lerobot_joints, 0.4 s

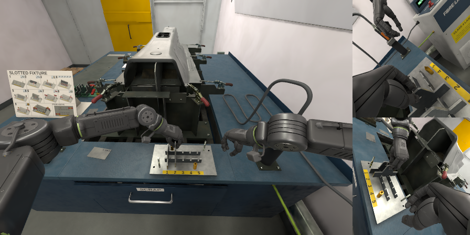R joints 121 70 -123 137 68 -51 45, 423 -187 937, 0 0 -100, 87 50 0, 13, tips 13 27 105, 20 53 106, 5 52 105, -8 34 55, -18 33 50. L joints 83 33 -94 94 105 -47 -40, 502 4 863, 7 -6 -100, 2 100 -6, 0, tips 13 -33 105, 19 -45 106, 5 -45 105, -9 -36 47, -18 -35 43. Torso joints 651. Base. Head 0 40. Camera 139 -1 1331, 76 0 -65, 0 -100 0
{"right_j1.pos": 120.9, "right_j2.pos": 70.0, "right_j3.pos": -123.3, "right_j4.pos": 136.9, "right_j5.pos": 68.4, "right_j6.pos": -50.5, "right_j7.pos": 44.9, "right_grip.pos": 16, "right_thumb_x.pos": 12.6, "right_thumb_y.pos": 26.6, "right_thumb_z.pos": 104.9, "right_index_x.pos": 19.8, "right_index_y.pos": 52.5, "right_index_z.pos": 105.9, "right_middle_x.pos": 5.1, "right_middle_y.pos": 52.1, "right_middle_z.pos": 105.4, "right_ring_x.pos": -8.5, "right_ring_y.pos": 34.2, "right_ring_z.pos": 55.4, "right_little_x.pos": -17.6, "right_little_y.pos": 33.3, "right_little_z.pos": 50.0, "left_j1.pos": 83.3, "left_j2.pos": 32.9, "left_j3.pos": -94.4, "left_j4.pos": 94.3, "left_j5.pos": 105.2, "left_j6.pos": -46.6, "left_j7.pos": -40.3, "left_grip.pos": 0, "left_thumb_x.pos": 12.9, "left_thumb_y.pos": -32.9, "left_thumb_z.pos": 104.7, "left_index_x.pos": 19.1, "left_index_y.pos": -45.3, "left_index_z.pos": 105.7, "left_middle_x.pos": 5.2, "left_middle_y.pos": -45.2, "left_middle_z.pos": 105.4, "left_ring_x.pos": -8.7, "left_ring_y.pos": -36.0, "left_ring_z.pos": 46.7, "left_little_x.pos": -18.2, "left_little_y.pos": -34.7, "left_little_z.pos": 42.8, "t1.pos": 651.0, "forward.pos": 0.0, "left.pos": 0.0, "turn_left.pos": 0.0, "pan.pos": 0.0, "tilt.pos": 40.1}

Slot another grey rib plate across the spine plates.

{"right_j1.pos": 120.9, "right_j2.pos": 70.0, "right_j3.pos": -123.3, "right_j4.pos": 136.9, "right_j5.pos": 68.4, "right_j6.pos": -50.6, "right_j7.pos": 44.9, "right_grip.pos": 16, "right_thumb_x.pos": 12.7, "right_thumb_y.pos": 26.7, "right_thumb_z.pos": 104.9, "right_index_x.pos": 19.8, "right_index_y.pos": 52.8, "right_index_z.pos": 105.9, "right_middle_x.pos": 5.1, "right_middle_y.pos": 52.4, "right_middle_z.pos": 105.4, "right_ring_x.pos": -8.5, "right_ring_y.pos": 34.2, "right_ring_z.pos": 55.1, "right_little_x.pos": -17.3, "right_little_y.pos": 33.4, "right_little_z.pos": 50.2, "left_j1.pos": 82.2, "left_j2.pos": 32.7, "left_j3.pos": -94.6, "left_j4.pos": 94.0, "left_j5.pos": 104.4, "left_j6.pos": -45.8, "left_j7.pos": -40.7, "left_grip.pos": 0, "left_thumb_x.pos": 14.6, "left_thumb_y.pos": -51.8, "left_thumb_z.pos": 96.8, "left_index_x.pos": 17.5, "left_index_y.pos": -34.6, "left_index_z.pos": 101.7, "left_middle_x.pos": 4.9, "left_middle_y.pos": -36.4, "left_middle_z.pos": 100.7, "left_ring_x.pos": -9.0, "left_ring_y.pos": -35.4, "left_ring_z.pos": 47.1, "left_little_x.pos": -17.9, "left_little_y.pos": -34.7, "left_little_z.pos": 42.9, "t1.pos": 651.1, "forward.pos": 0.0, "left.pos": 0.1, "turn_left.pos": 0.0, "pan.pos": 0.1, "tilt.pos": 40.1}
